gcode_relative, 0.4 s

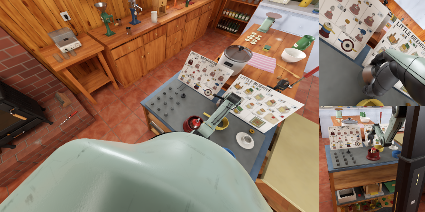R 753 -175 97, 1 0 -100, 97 -25 0, 66, tips 20 12 148, 31 97 150, 8 98 150, -13 49 73. Base. Camera 90 34 852, 45 26 -85, 50 -87 0

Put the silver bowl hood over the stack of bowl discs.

G91 G1 X-41.7 Y19.1 Z71.7 A0.0 B0.1 C1.3 S51.4
M100 (ring) 0.0 1.2 -3.2
